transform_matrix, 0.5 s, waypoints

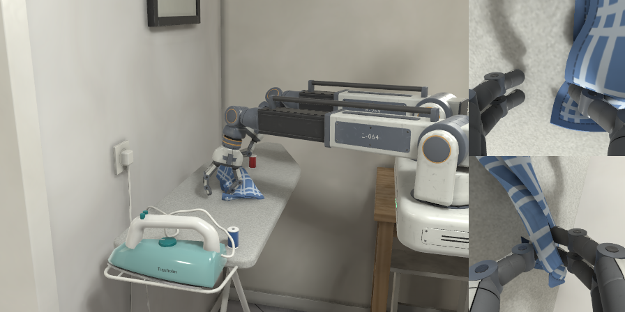R 680 -250 976, 53 42 -74, 69 28 66, 1, tips 0 -9 144, 12 10 146, -12 9 146. L 672 -79 904, 23 10 -97, -89 -39 -25, 44, tips 0 31 145, 12 -30 147, -12 -30 147. Camera 209 1355 1451, 27 -92 -28, -96 -28 0
right matrix: -0.485 0.692 0.535 0.680 0.864 0.284 0.417 -0.250 0.136 0.664 -0.735 0.976; gripper: 0.001; thumb: 0.000 -0.009 0.144; index: 0.012 0.010 0.146; middle: -0.012 0.009 0.146
left matrix: 0.404 -0.886 0.229 0.672 -0.915 -0.393 0.096 -0.079 0.005 -0.248 -0.969 0.904; gripper: 0.044; thumb: 0.000 0.031 0.145; index: 0.012 -0.030 0.147; middle: -0.012 -0.030 0.147

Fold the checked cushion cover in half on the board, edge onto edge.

right matrix: -0.356 0.752 0.555 0.656 0.922 0.187 0.338 -0.259 0.150 0.633 -0.760 0.961; gripper: 0.000; thumb: 0.000 0.002 0.139; index: 0.012 0.001 0.142; middle: -0.012 0.000 0.142
left matrix: 0.404 -0.885 0.230 0.672 -0.915 -0.391 0.099 -0.078 0.002 -0.251 -0.968 0.903; gripper: 0.046; thumb: 0.000 0.033 0.146
